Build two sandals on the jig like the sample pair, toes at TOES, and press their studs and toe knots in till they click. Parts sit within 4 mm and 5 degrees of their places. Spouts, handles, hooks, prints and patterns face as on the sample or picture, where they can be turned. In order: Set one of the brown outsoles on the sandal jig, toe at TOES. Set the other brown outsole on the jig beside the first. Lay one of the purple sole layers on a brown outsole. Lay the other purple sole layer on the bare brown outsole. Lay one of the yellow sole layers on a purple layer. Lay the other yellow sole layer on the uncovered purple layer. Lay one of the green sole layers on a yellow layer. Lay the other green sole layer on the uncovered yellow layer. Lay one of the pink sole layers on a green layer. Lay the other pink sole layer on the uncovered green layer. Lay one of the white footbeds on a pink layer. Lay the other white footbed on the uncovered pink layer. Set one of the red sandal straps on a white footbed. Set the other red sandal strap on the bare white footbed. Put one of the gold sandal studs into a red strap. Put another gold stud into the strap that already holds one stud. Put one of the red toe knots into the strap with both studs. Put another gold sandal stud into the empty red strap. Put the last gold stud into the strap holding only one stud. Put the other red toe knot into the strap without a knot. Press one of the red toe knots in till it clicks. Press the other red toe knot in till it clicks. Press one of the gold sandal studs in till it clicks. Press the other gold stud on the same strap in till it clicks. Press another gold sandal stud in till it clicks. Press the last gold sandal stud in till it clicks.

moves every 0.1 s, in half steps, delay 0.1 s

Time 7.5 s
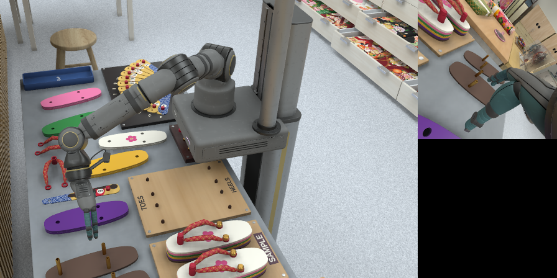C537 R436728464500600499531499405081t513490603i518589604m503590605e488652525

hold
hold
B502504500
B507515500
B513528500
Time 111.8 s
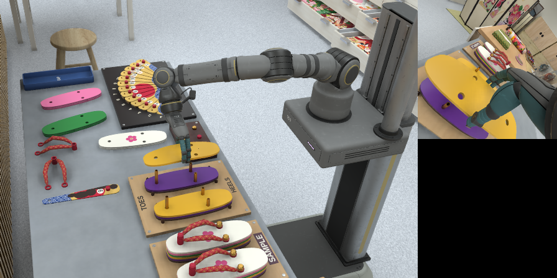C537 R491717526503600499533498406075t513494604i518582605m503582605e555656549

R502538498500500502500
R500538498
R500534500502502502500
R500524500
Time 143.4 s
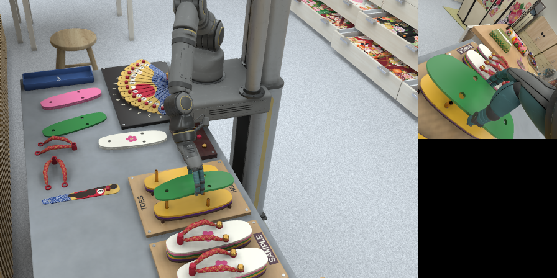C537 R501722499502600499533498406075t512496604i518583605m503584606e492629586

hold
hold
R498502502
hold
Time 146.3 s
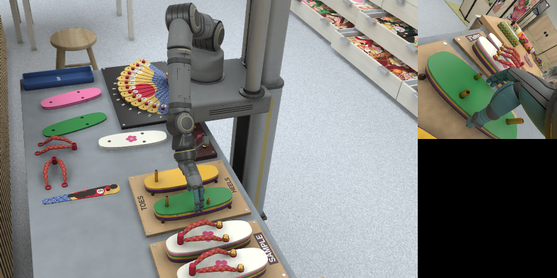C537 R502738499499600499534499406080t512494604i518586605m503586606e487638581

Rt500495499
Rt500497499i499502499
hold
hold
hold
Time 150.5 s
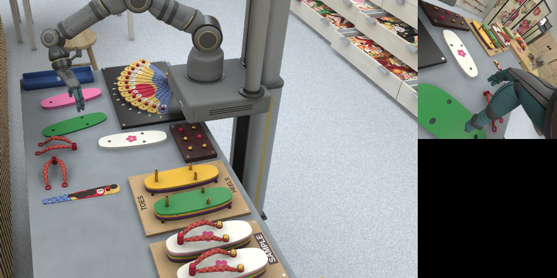C537 R395723596501600499556498417081t512489603i517590604m503589606e446645629

R484538515
hold
hold
hold
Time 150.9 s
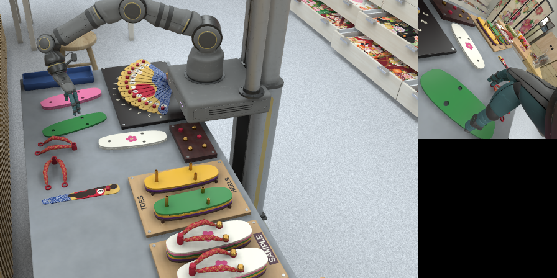C537 R392728599501600499557499418081t512489603i517590604m503589606e445650629

hold
hold
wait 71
R500514502
R502532502498500500500
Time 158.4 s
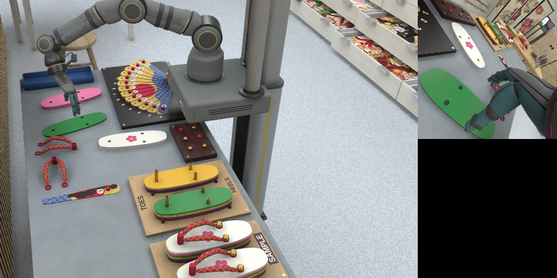C537 R392729599501600499557499418081t512489603i517590604m503589606e445650629

R504554501
R504566501
R504572501
R502570502
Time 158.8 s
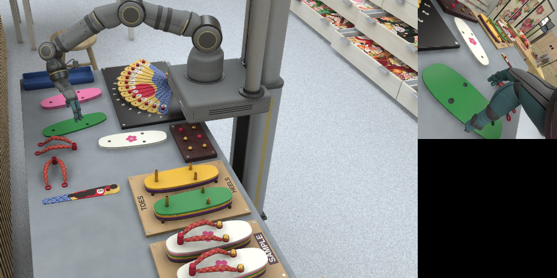C537 R393738599501600498557498418081t512489603i517590604m503589606e443655630

R502558502
R502544500
R502526500
R500514500
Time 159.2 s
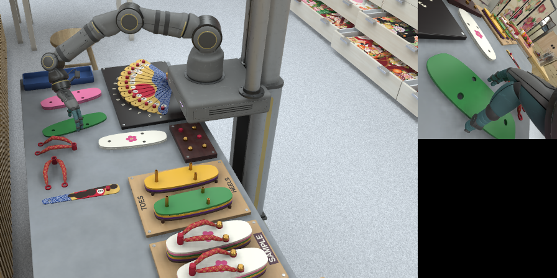C537 R393746599501600498557498418081t512489603i517590604m503589606e442660630

hold
hold
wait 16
Rt500506502i500496502m500499500
Rt500511502i500490502m500495500
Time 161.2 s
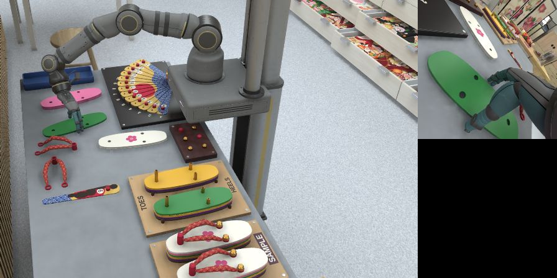C537 R393747599501600498557498418081t512489603i517590604m503589606e442660630

Ri500491501
Rm500496500
Rt500499500i500502500m500496500
Rm500496500
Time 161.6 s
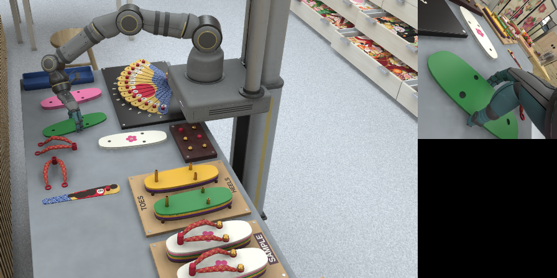C537 R393747599501600498557498418076t512496604i518583605m503585606e442660630

Rm500501500
Rt500504501i500496501m500501500
R500498502
R500486500
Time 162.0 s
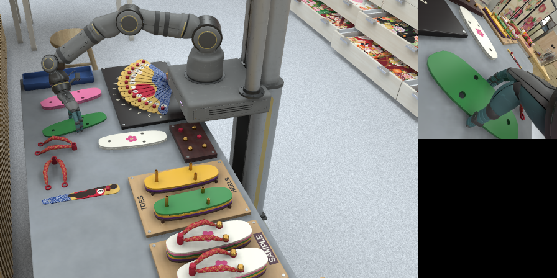C537 R393747599501600498557498418076t512495604i518584606m503584605e442660630

R500468500i500497500
R500438500
R500410502
R502388500
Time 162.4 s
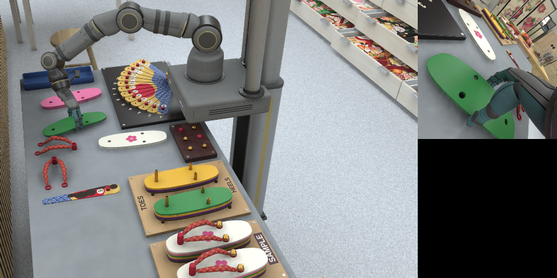C537 R393741599501600498557498418076t512495605i518583605m503584605e443655630

R506376499e528422497
R522376486500502498500e537412492
R545386468500504498500
R574416447500506498500
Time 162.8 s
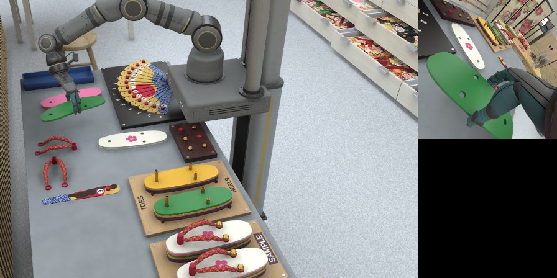C537 R394725599500600498556498417076t512495605i518583605m503584605e446646630

R596448429500508498500
R612474420500508498500
R620488415502508498500
R621494413502508498500
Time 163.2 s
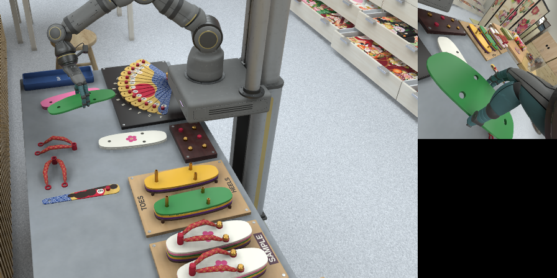C537 R409714588501600498553498415076t512496605i518583605m503584605e458628626

R623498413502508498500
R623500413500508500500
R623500413500510500500
R621498413500510498500
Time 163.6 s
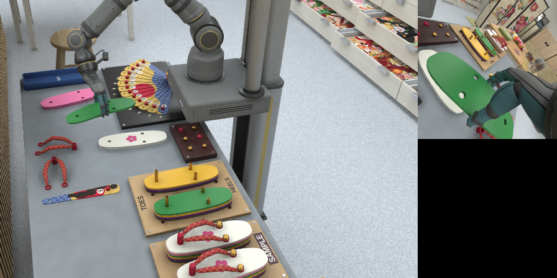C537 R427714574501600499549498413076t512496605i518583605m503584605e468620623

R621498413500508498500
R621498413500508498500
R621498413500508498500
R621498413500510498500
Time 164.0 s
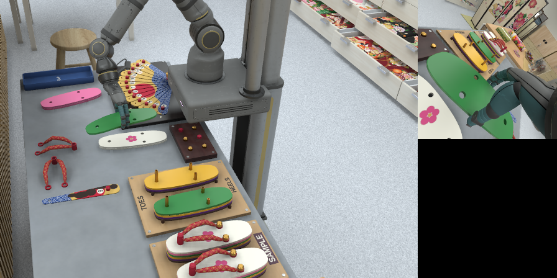C537 R446714560502600499544498410076t512496605i518583605m503584605e476615620

R621498413500510498500
R621498413500510498500
R621498413500508498500
R621498413500508498500
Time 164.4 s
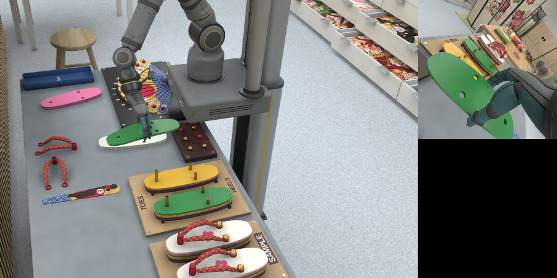C537 R465714546503600499540498408076t512496605i518583605m503584605e481614617

R621500413500508498500
R614508418500508498500
R603518426500508500500
R578530444e504520453
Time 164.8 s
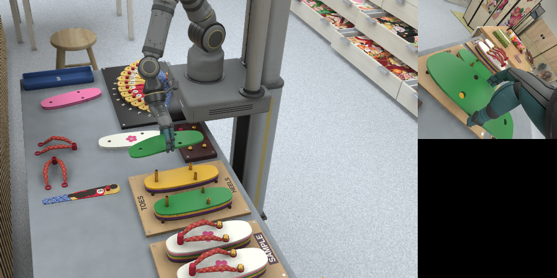C537 R483715532503600500536498407076t512496605i518583605m503584605e484615610

R551536465e493524461
R525530482e488520474
R509518494e488512488
Re493506495
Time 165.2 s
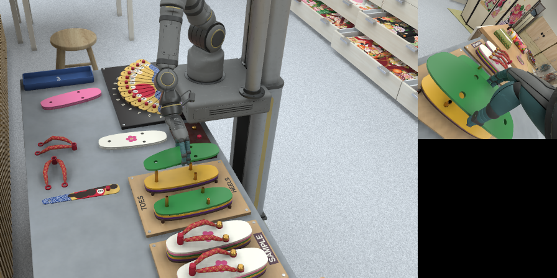C537 R492720526503600500534499406076t512496605i518583605m503584605e483618605

hold
hold
R498510502498502502500
R498518502499502506500
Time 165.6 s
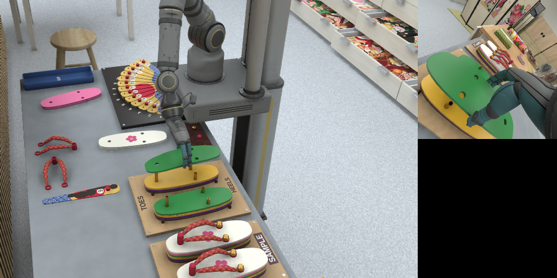C537 R492720526503600500534499406076t512496605i518583605m503584605e483618605

R498526502500502510500
R498526502500502512500
R498520502
hold
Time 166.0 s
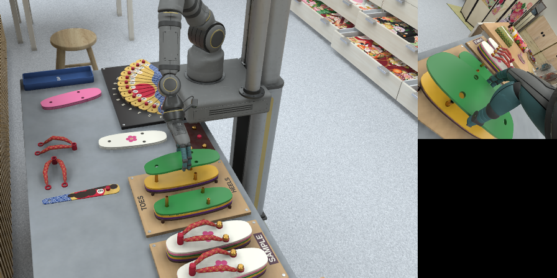C537 R492724526499600499533500406076t512496605i518583605m503584605e481619604

hold
hold
hold
hold
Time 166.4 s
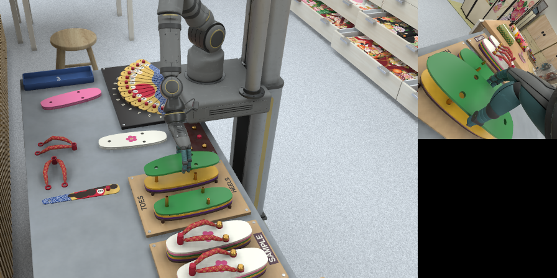C537 R492725526497600499533500405076t512496605i518583605m503584605e480620603

hold
hold
R498498500
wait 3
R498506502500498500500
R500512502
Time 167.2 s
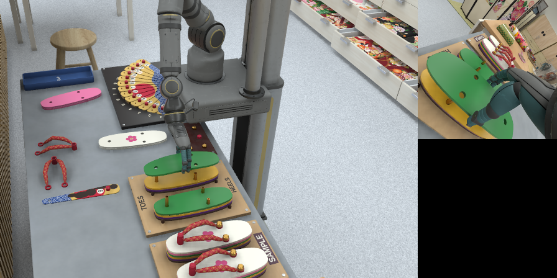C537 R492725526497600499533500405076t512496605i518583605m503584605e480620603

R500522502
R498526502
R500530502
R498530502
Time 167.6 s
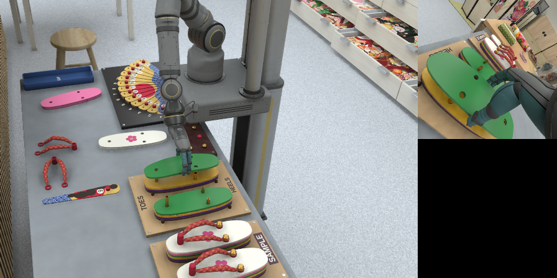C537 R492729526496600499533501406076t512496605i518583605m503584605e475624602

R500532502
R498534502
R498538500
R498536500
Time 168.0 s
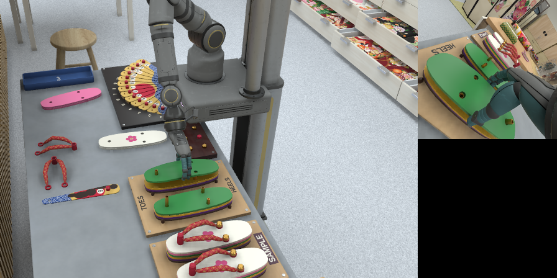C537 R492733526496600499533501406076t512496605i518583605m503584605e471627602

R498526500
hold
R498506502
hold
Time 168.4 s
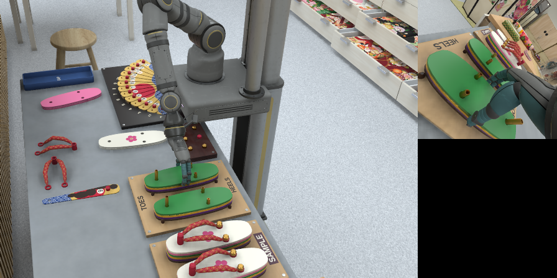C537 R492738526496600499533501406076t512496605i518583605m503584605e466633601

R500500502
hold
hold
hold
Rt500501500i500499500
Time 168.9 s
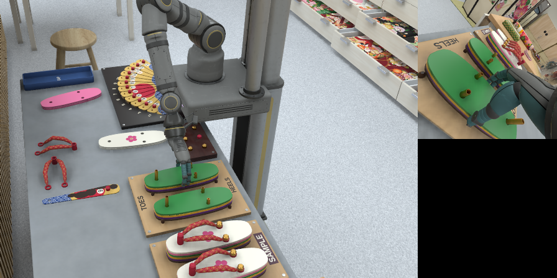C537 R492738526496600499533501406076t512495605i518583605m503584605e465633601

Rt499500500i500500501
Rt500499500i500501500m500501500
Rt500498500i500501500m500502500
Rt500498500i500502500m500503500
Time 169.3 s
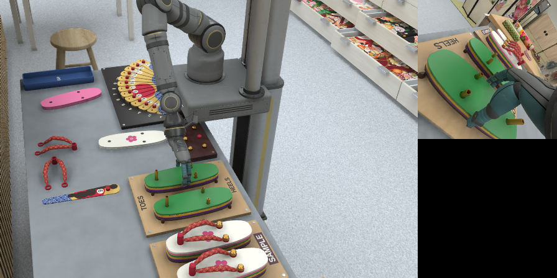C537 R492738526496600499533501406079t512494604i518584605m503585606e465633601

Rt500497500i500503500m500504500
Rt501497499i500504499
hold
hold
Rt500499500
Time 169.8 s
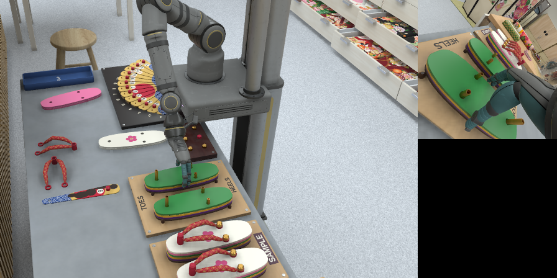C537 R492738526496600499533501406081t513490603i518589604m503589606e465633601

hold
hold
R498492502
R498478502
R498456502
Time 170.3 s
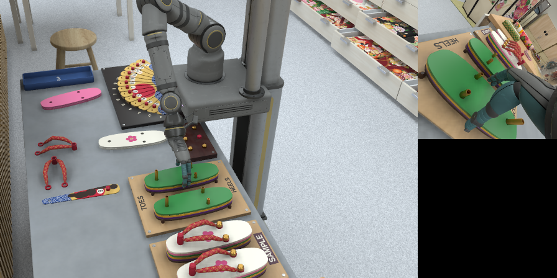C537 R492738526496600499533501406081t513489603i518589604m503589606e465633601

R498434502500500502500
R498412502
R500396500e630412523
R500388500
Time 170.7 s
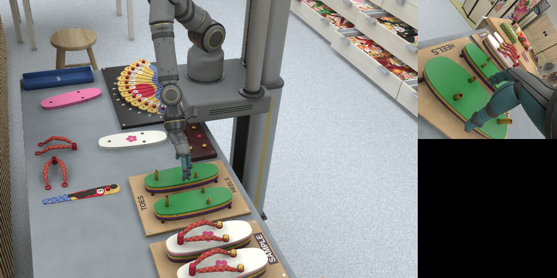C537 R491730527496600500534501406081t513489603i518589604m503589606e474624602

R500390500
R500404500
R498426502
R498450502
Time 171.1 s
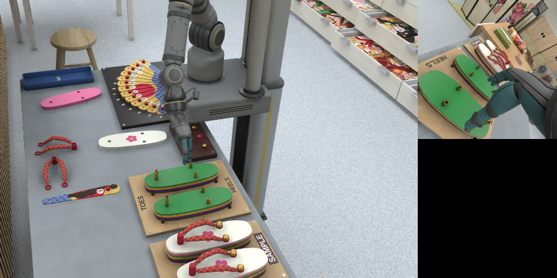C537 R492714526496600499534501406081t513489603i518589604m503589606e491614607

hold
hold
R498496502
hold
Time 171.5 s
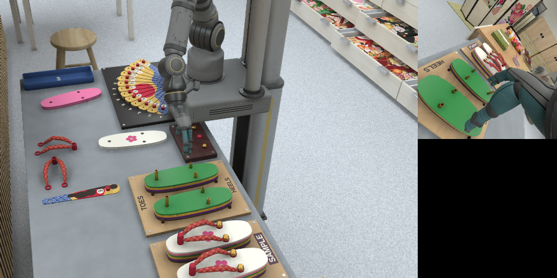C537 R492708526496600500533501406081t513489603i518589604m503589606e495612610

hold
R494498501
R480498499
R451496500500498500500
R411496501502496500500
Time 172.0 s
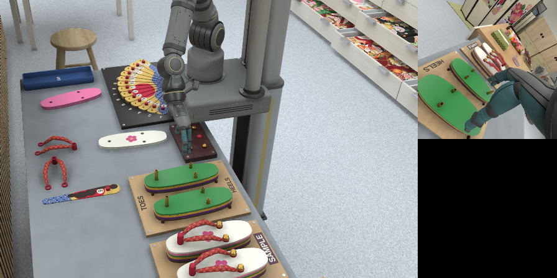C537 R491708526496600500533501406081t513489603i518589604m503589606e495612610

R364494509502492500500
R316494527502490500500
R274494554500488502500
R242496592501488504500
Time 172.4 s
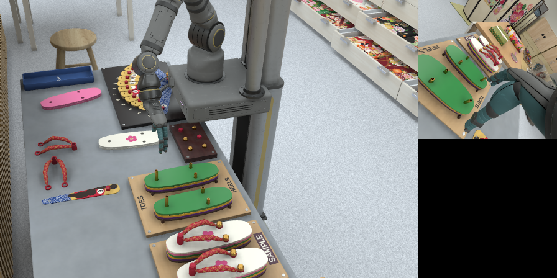C537 R470707528496600501537502407081t513489603i518589604m503589606e488614609

R221498640501486504500e388544531
R216500693503486504500e381552552
R229502746502486502500
R259504792502488500500
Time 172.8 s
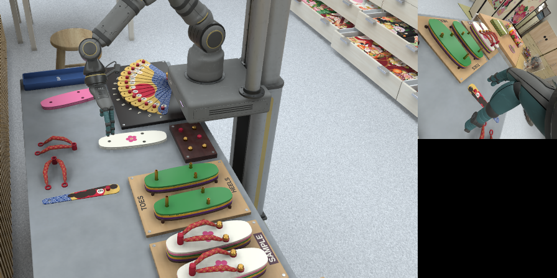C537 R428707548494600500544503410081t513489603i518589604m503589606e472620612

R300506823502488498500
R351506837501490496500
R401504831501492494500
R446502809499494492500
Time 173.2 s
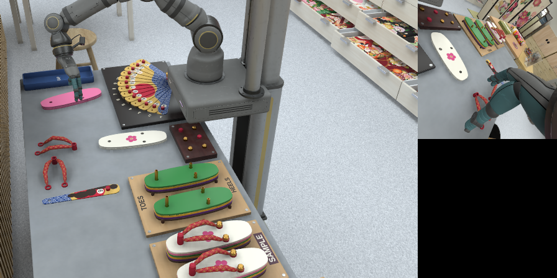C537 R396708603496600500550503414081t513489603i518589604m503589606e454632632

R480500771499496492500
R503500723499496492500
R513500664499498494500
R513500605
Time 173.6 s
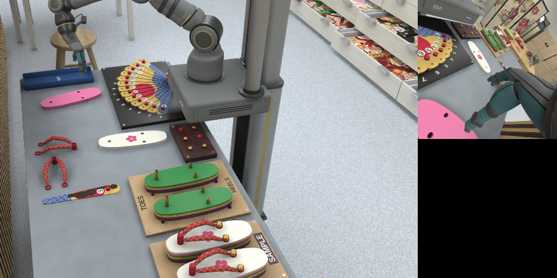C537 R394708641500600499552499415081t513489603i518589604m503589606e451639647

R509498555
R506500523500500498500
R501498506
hold
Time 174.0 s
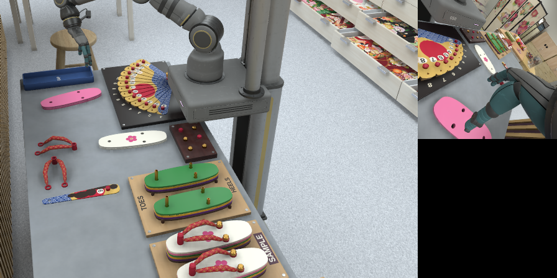C537 R395708648501600499552498415081t513489603i518589604m503589606e451640650

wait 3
R500500500
R502500500
R502500498
hold
hold
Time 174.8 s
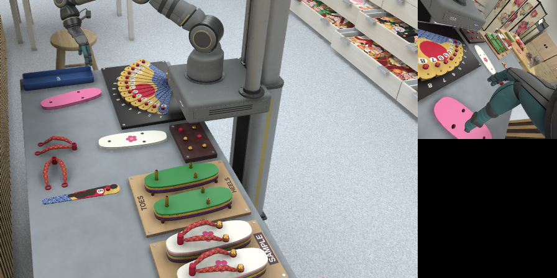C537 R395708648501600499552498415081t513489603i518589604m503589606e451640649

hold
hold
B505500500
B518500500
B533501500
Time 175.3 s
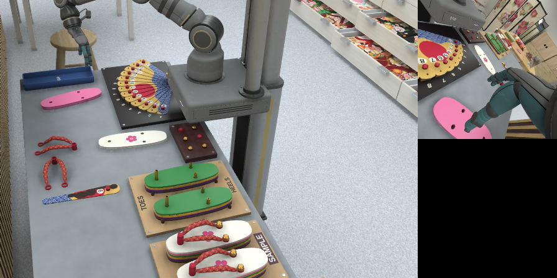C537 R395707647501600498552498415081t513489603i518589604m503589606e448640649

B541501500
B537501500
B522500500
hold
